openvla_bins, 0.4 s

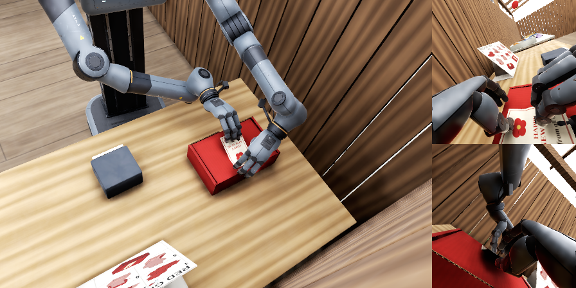R 55 -26 1142, 27 93 25, 42 12 -90, 17, tips 17 29 124, 25 63 125, 6 62 124, -14 60 120. L 81 58 1108, -47 54 70, 41 -56 72, 35, tips 17 -21 123, 26 -72 124, 6 -73 125, -15 -72 121. Base. Camera 1055, 14 -52 -84

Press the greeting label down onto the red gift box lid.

118 113 133 128 128 128 120 128 121 127 128 127 130 128 130 127 128 132 128 128 127 127 128 128 128 103 128 128 128 128 128 128 128 128 128 128 128 128 128 128 128
